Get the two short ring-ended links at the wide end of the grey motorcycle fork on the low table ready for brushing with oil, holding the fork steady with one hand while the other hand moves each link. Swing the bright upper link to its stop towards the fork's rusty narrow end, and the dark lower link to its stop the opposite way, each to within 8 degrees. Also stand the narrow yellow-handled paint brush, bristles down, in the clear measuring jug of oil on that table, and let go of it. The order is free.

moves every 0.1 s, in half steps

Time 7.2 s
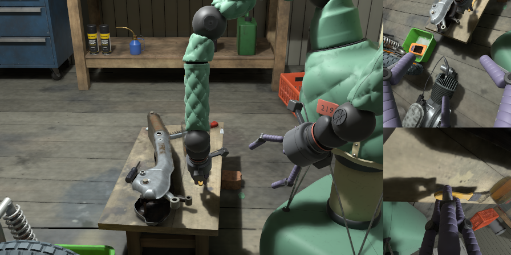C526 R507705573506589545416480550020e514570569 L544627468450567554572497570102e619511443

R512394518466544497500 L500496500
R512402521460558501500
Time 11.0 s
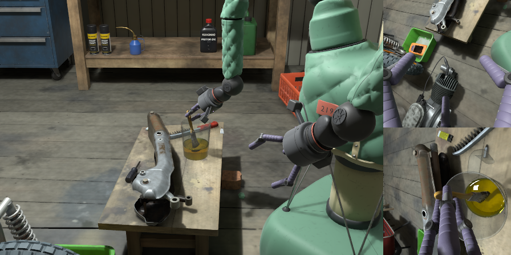C526 R498679643438567541576537554020e542550621 L544627468449567554571497570102e619511443

R502546499498500501513
R502524499
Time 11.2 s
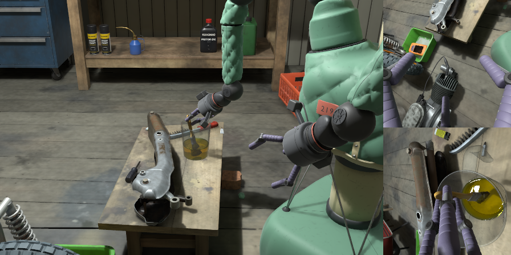C526 R498683643438567541576537553020e542555621 L544627468449567554571497570102e619511443

hold
hold
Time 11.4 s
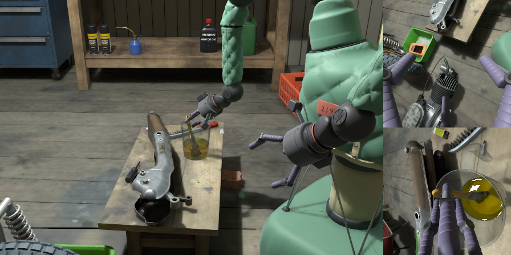C526 R498684643438567541576538553033e542556621 L544627468449567554571497570102e619511443

hold
hold
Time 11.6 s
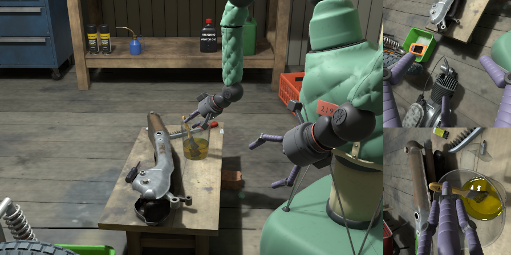C526 R498684643438567541576538553034e542556621 L544627468449567554571497570102e619511443

hold
hold
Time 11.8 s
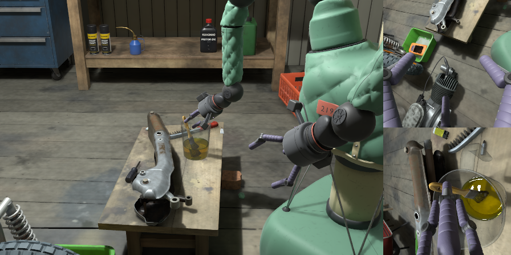C526 R498684643438567541576538553034e542556621 L544627468449567554571497570102e619511443

R507478493 L487512516492510498460
R515460483 L471530532482520498460
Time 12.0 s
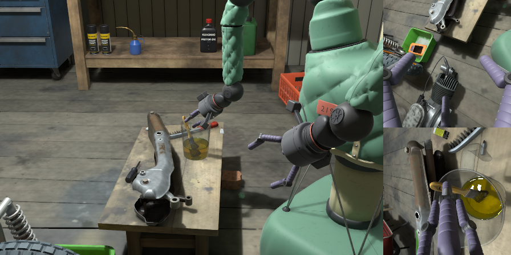C526 R499683643438567541576538553034e542556621 L543628469451569554573499568102e618511443

R516436460 L451554553470532499460
R516422438500498500500 L439568566461540500500
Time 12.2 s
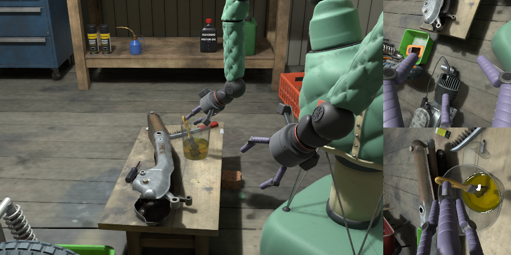C526 R500678639438567541576538553034e542551620 L539633473457574552580504560089e612513446

R504422415501494497500 L432576574455544502460
R494434400499486496540 L428578576455544505460
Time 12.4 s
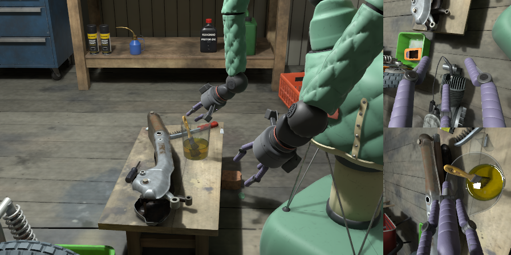C526 R501672634438568540575537554034e541544617 L534639478462578549585509551062e604516451

R480452390498474489540 L427580574454542507460
R470466385497464485540 L424580574455540512460
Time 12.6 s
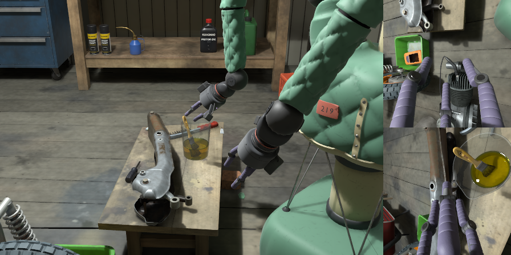C526 R499667622437570534572535560034e540539612 L527647486468585541592518535049e595520457

R462480381495456482540 L424580574455538516460
R456490380494454480540 L424580574458536519460
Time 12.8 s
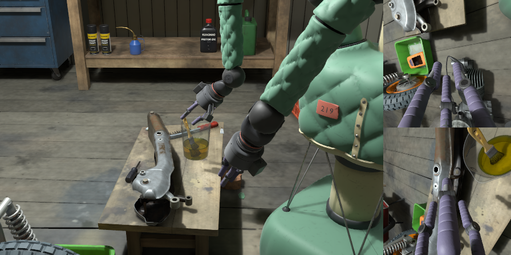C526 R496666612438574526566532568054e538535609 L520655492468588534594526521022e588525464

R450502381494452480540 L423580572460534523500
R448512385495452479539 L421582569461534524500
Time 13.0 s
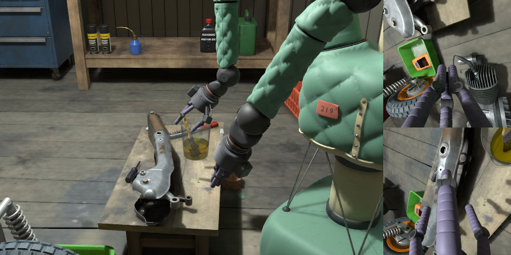C526 R491667602440578516558529576074e536533606 L513662498466590527594533508002e582531471

R444526390495452479500 L421584569465532527500
R444538400494452480500 L422584566467528530500
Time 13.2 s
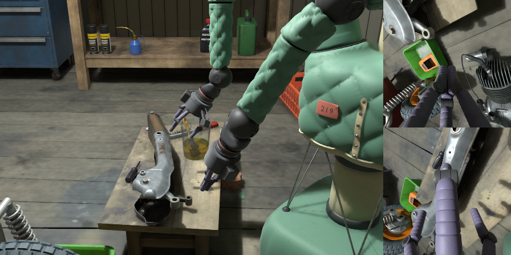C526 R488668595442581509551527582092e533533602 L508667503463590523592539498002e577538479

R450542423495460482500 L424582559471524532500
R460544450494466485500 L429578551475520531500
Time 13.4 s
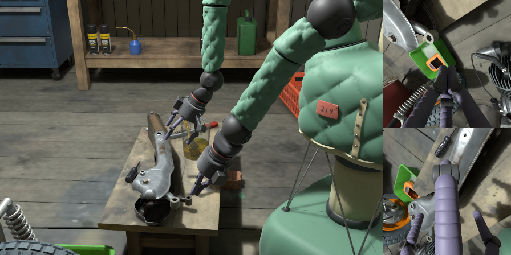C526 R482673587447585499540525588102e530535600 L500677509455588517587547485002e575548486

R474532472496478491500 L436570541480514528500
R487518487497488495500 L445564533488508521500
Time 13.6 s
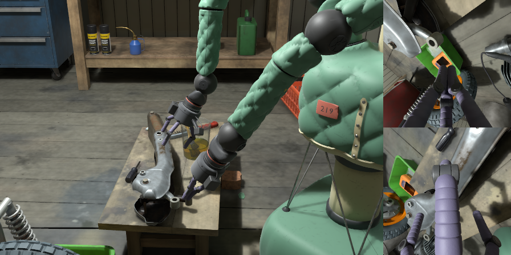C526 R480677585450586495535525590102e528538600 L495683513449585514582553479002e577559493

L460546523493502515500
R499498498500498500500 L478526510
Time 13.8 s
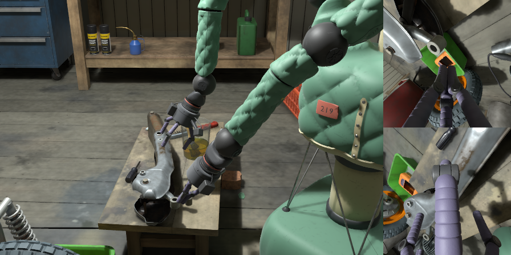C526 R479677584450587494534526591102e527539600 L491687515446583513580555477002e577566497

hold
hold
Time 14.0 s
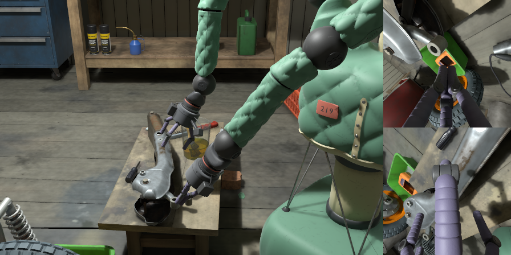C526 R479677584450587494533525591102e527539600 L491688515445583513580556478002e578569498

hold
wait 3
L503494498
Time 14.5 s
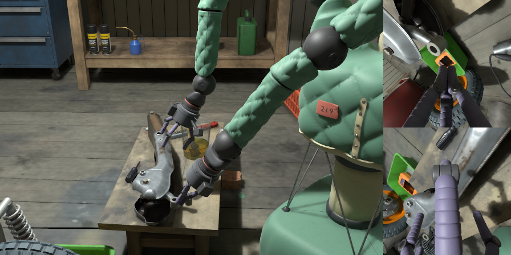C526 R479677584450587494533525591102e527539600 L491688515445583513580556478002e578569498

L503492498
hold
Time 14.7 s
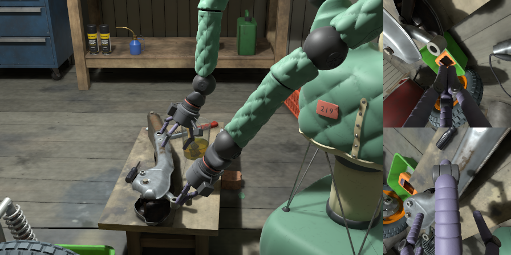C526 R479677584450587494533525591102e527539600 L491688515445583513580556478002e578569498

hold
hold
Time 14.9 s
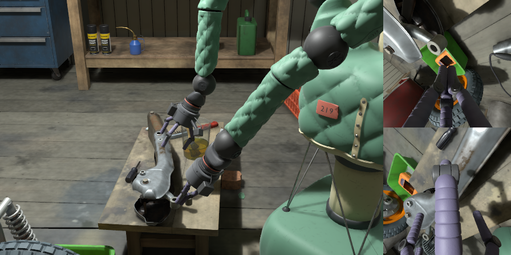C526 R479677584450587494533525591102e527539600 L491688515445583513580556478002e578569498

R484524499
R469552497
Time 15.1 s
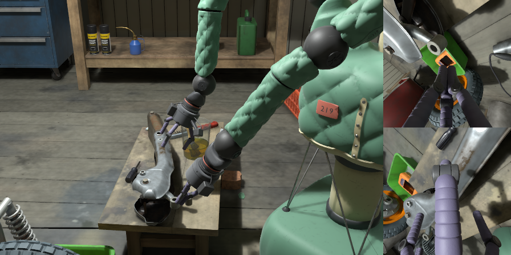C526 R479678584450587494533525591102e527540599 L491687515445583513580556478002e578569498

R459570497
R462568494
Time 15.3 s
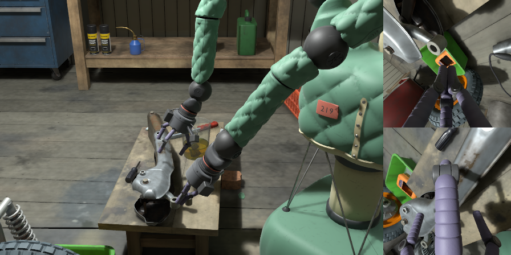C526 R475684584451587494533525591102e525547599 L491688515445583513580556478002e578569498

R473552496
R483536497
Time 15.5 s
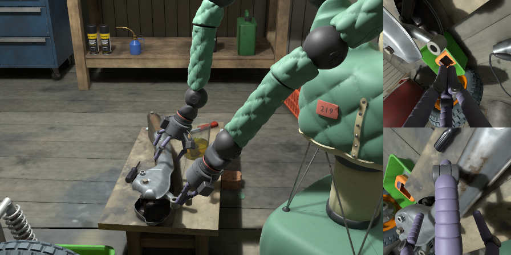C526 R472690583451587494533525591102e524552598 L491688515445583513580556478002e578569498

R493518500
hold
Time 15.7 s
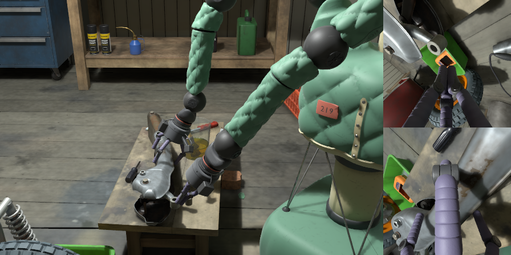C526 R471692583450587494533525591102e523555597 L491688515445583513580556478002e578569498

Le487498495
Le483492492
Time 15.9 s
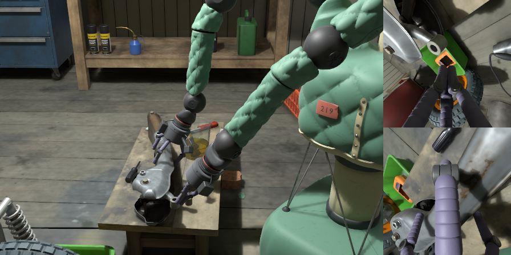C526 R471693583450587494533525591102e523555597 L491687515445583513580556478002e578569498

R500496500500500500460 L498504501
R500496500500500500460 L492518503
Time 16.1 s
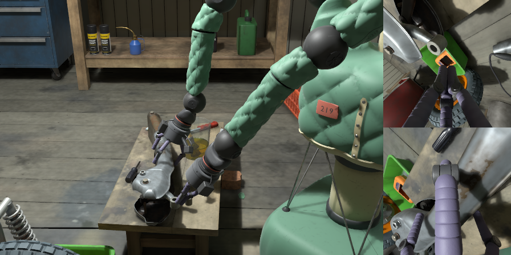C526 R471693583450587494533525591102e523555597 L491688515445583513580556478002e578569498

R500496500500500500460 L486532507500502500500
L478538508
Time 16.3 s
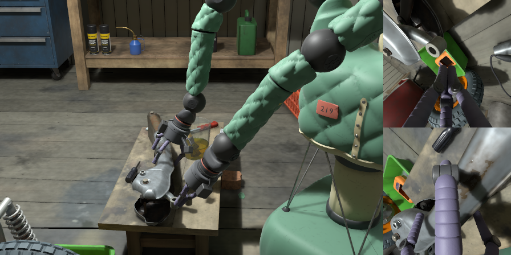C526 R471693583450587494533525591098e523556597 L489690515446583513580556477002e577571498

R502496499500500500461 L476538507
L477534506
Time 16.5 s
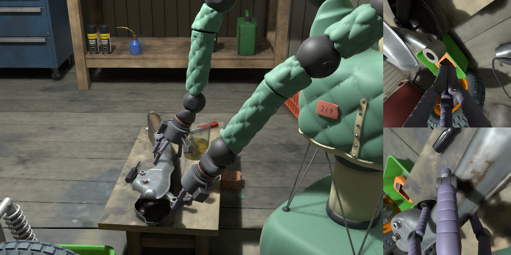C526 R471693583450587494534525591078e523555597 L488693516446583513580556477002e575575499

L482530505
L488522503
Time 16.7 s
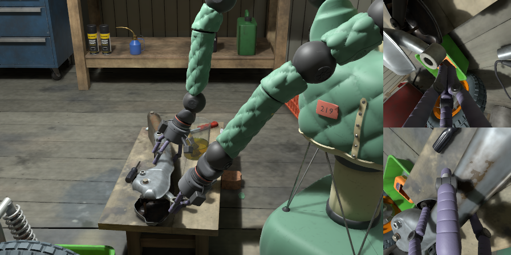C526 R471693583450587494534526591077e523555597 L485697516446583513580556477002e573579499

L494514509
L507506524500502500500
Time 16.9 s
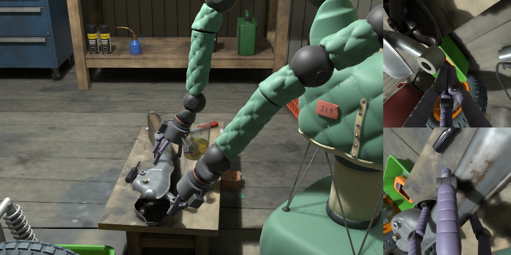C526 R471693583450586494534526591077e523555597 L484699517446583513580556477002e572581500

L521500541500504500500
L535498554500508500500
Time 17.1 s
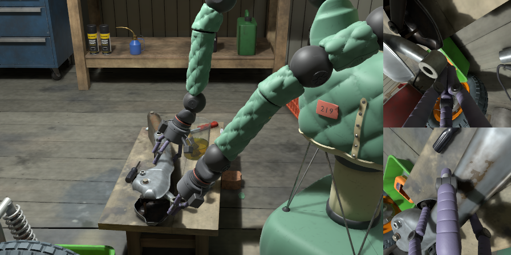C526 R471693583450586494533526591077e524555598 L485700518446583513580556477002e572581501

L544498572500512500500
L542496583500512500500
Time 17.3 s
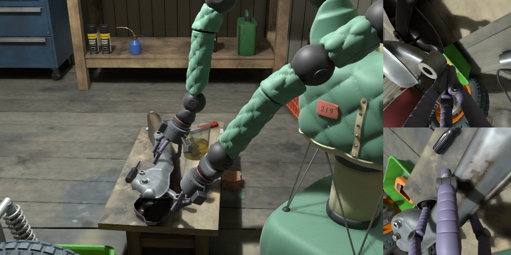C526 R471692584449586494534526591077e524556598 L488700523446583515579556474002e575581504

L536496587500512500500
L525496590500514500500
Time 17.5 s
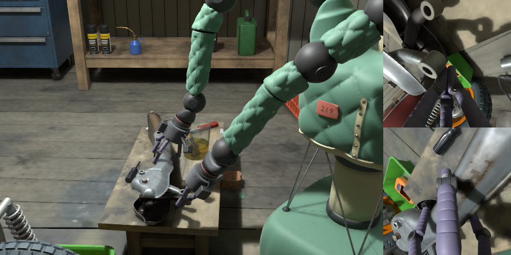C526 R471692584449586494534526591077e524556598 L491699530446583516578556472002e576580507

L520498588502514499500
L512498581503512501500
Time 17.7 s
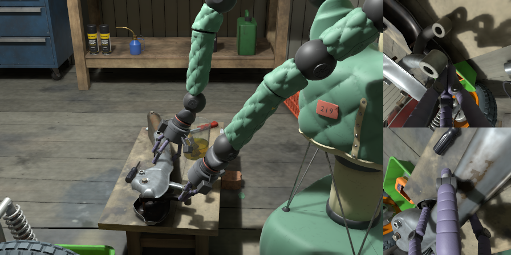C526 R471692584449586494534526590077e524556598 L492700535447583518577556469002e577580511

L505498571501510502500
L501496555501508502500
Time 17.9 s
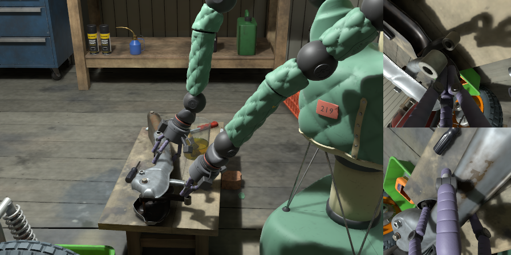C526 R471692584449586494534526590077e524556598 L493700543448583520576556467002e579582515

L500496539
L499496523
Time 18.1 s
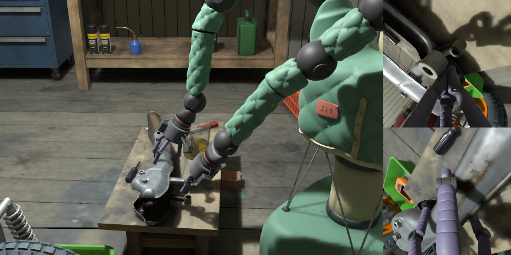C526 R471692584449586494533526591077e524556598 L493700547448583522575556465002e580583517

R507498493501500497525 L500490510
L499474498499498503500
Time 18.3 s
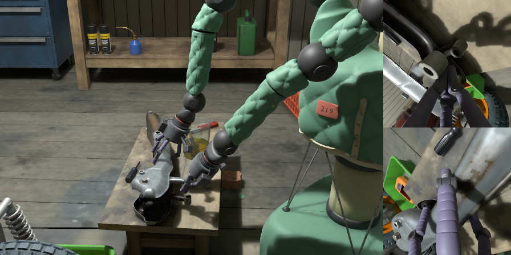C526 R470692585449586494532526591077e524556598 L493700547448583522575556465002e580584518

L494454485501494504500
L487434470503490505500
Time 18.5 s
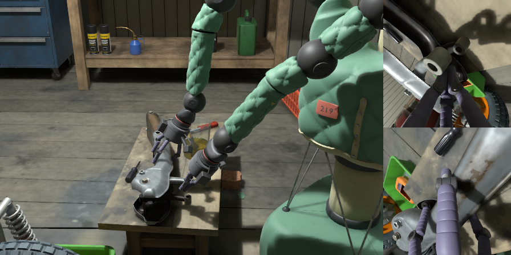C526 R470692584449586494532526591077e524556598 L493698547448582522575557466002e580581517

L472426459505486507500
R508498494e499502496 L457424455505484507500e486452476
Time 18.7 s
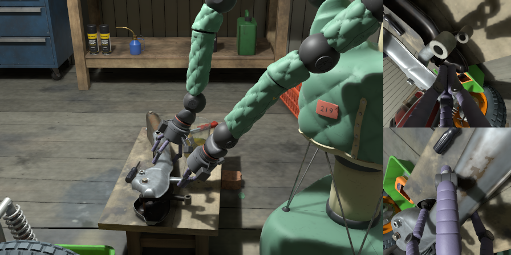C526 R471693584449586494533526591086e524556597 L491693545446581521575558468002e580576516

R504490499e503498498 L443432456505484507500e474456477
R507474503 L430442458503484508500e461474483
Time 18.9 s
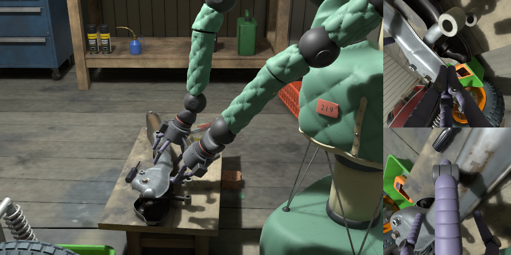C526 R471692583450586494533526591102e524555597 L486685540443580519575560474002e579572514

R521456502 L425462464503486508500
R542434501 L433486476503488508500
